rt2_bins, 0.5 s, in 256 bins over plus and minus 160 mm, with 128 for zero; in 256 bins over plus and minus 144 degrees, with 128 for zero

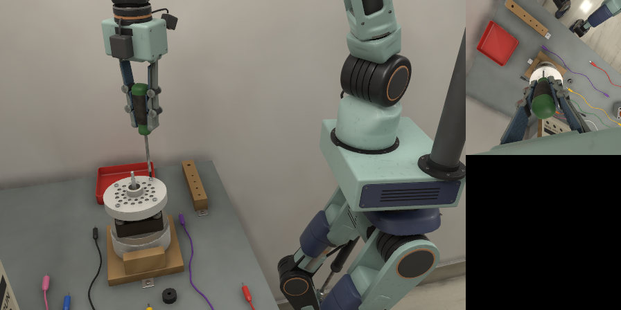R 501 69 298, 1 1 -100, -88 47 0, 26. Base. Camera 385 810 642, -6 -86 -51, -100 7 0

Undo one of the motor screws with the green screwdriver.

0 130 128 129 128 128 181 255 128 128 128
